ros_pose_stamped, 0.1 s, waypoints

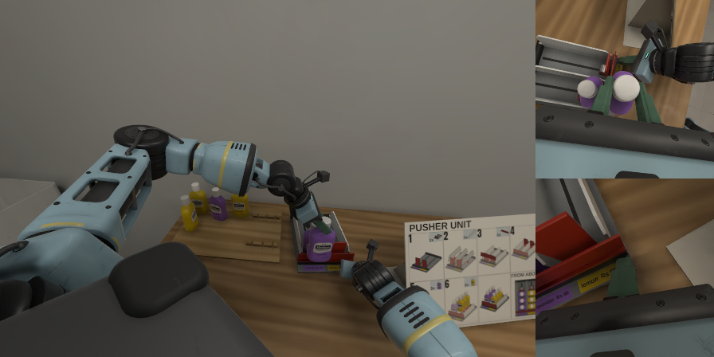R 621 114 828, 60 32 -73, 46 -89 -1, 0. L 538 207 1026, 43 -47 -77, -74 -67 0, 31. Base. Head 41 31. Camera 119 59 1433, 64 57 -52, 66 -75 0
right_pose: {position: {x: 0.6213, y: 0.1141, z: 0.8275}, orientation: {x: -0.904, y: -0.220, z: -0.355, w: 0.091}}
right_gripper: {position: 0.0000}
left_pose: {position: {x: 0.5376, y: 0.2068, z: 1.0263}, orientation: {x: 0.859, y: -0.384, z: 0.311, w: 0.137}}
left_gripper: {position: 0.0314}
base: {forward: 0.0000, left: 0.0000, turn_left: 0.000}
head: {pan: 0.722, tilt: 0.546}

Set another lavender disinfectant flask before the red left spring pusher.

right_pose: {position: {x: 0.6209, y: 0.1136, z: 0.8181}, orientation: {x: -0.907, y: -0.220, z: -0.347, w: 0.090}}
left_pose: {position: {x: 0.5428, y: 0.2126, z: 1.0230}, orientation: {x: 0.860, y: -0.380, z: 0.311, w: 0.138}}
left_gripper: {position: 0.0000}
base: {forward: 0.0001, left: -0.0001, turn_left: 0.000}
head: {pan: 0.716, tilt: 0.545}
